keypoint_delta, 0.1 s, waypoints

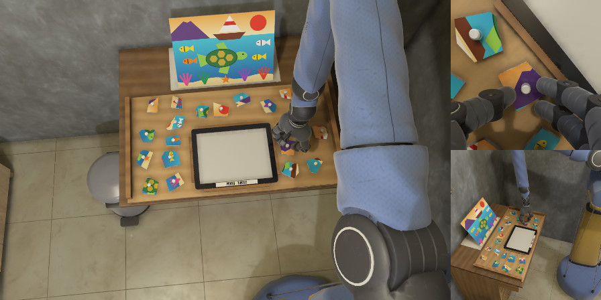R 217 1298 514, -1 100 -1, -77 0 64, 22, tips 0 -23 176, 15 22 178, -15 22 178. Base. Camera 1348, 0 94 35, 100 0 0

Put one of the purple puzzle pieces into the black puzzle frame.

R500505500502500497496500503t500501500i500500500m500500500 B500500500
